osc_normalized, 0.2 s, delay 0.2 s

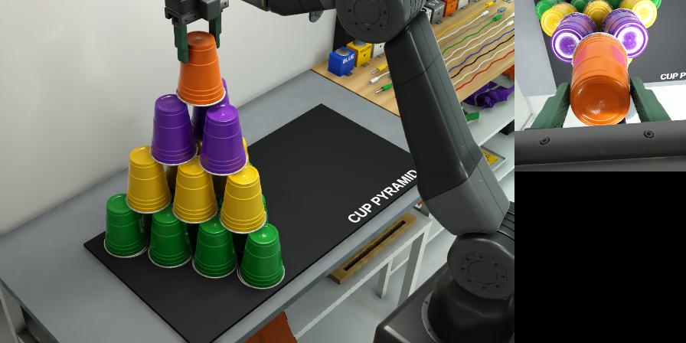R 668 78 479, 0 0 -100, 0 -100 0, 66. Base. Camera -198 806 1143, 53 -55 -65, -70 -71 2

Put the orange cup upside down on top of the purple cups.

[-0.003, -0.004, -0.052, 0.000, 0.000, 0.000, -0.16, 0.000, 0.000, 0.000]
